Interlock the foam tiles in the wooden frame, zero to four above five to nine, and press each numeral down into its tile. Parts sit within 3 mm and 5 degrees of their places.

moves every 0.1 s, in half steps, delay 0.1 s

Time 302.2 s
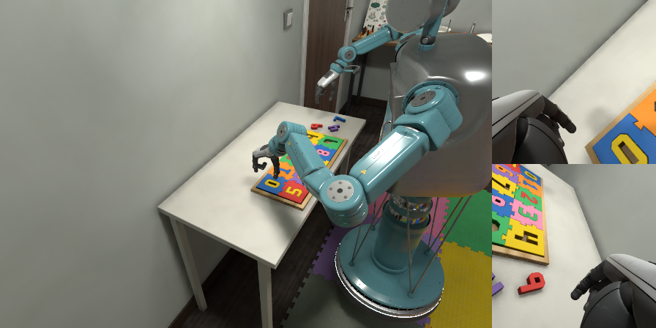C537 R584664583500600500407500463034t515513624i515580625m506544574e671588595 L506665455500600500582500443042t515492624i515414626m506456574e547622373

R550530491497438503500t501506500i501493500m500500499 L527490374500516500500
R548548492499438504500t500497501i500504501m500500501 L527496371500516500500
R541560493500446503500t499498500i500503500 L525500372500516500500
R534562495500456500500 L525500378500516500500
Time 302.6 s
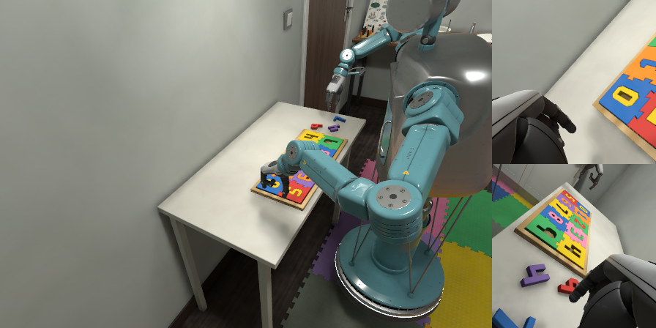C537 R594672581498600498432497427029t516516624i516576626m506544574e671589595 L512663428500600500575500434042t515492624i515414626m506456574e562608350

R524552497500470500500 L522500397499514499500
R514538499500482500500 L518500417499510499500
R506520500 L511502443500508500500
L506502466
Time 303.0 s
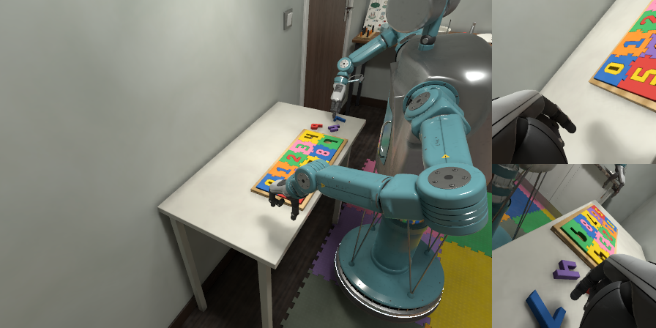C537 R599681581498600497447497415033t515514624i515579625m506544574e667593597 L516663407499600500569500427042t515492624i515414626m506456574e578591340

L503500484
L500500494
hold
hold
R499508501500498500500t500504500i500498500
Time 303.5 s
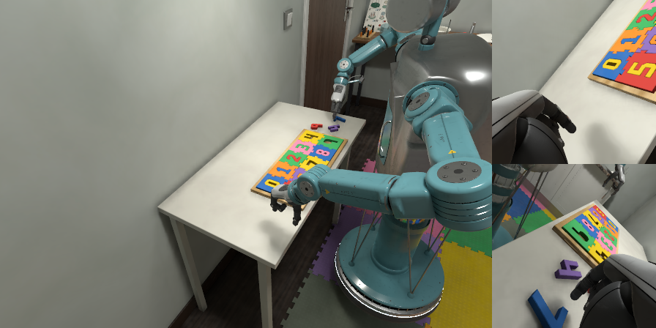C537 R599682581499600498447497415033t515514624i515579625m506544574e666593597 L517663404499600500568500426042t515492624i515414626m506456574e580587339

R499518501t500506500i500495500
R499520501
R500516500t500504500i500496500
Rt500504500i500496500
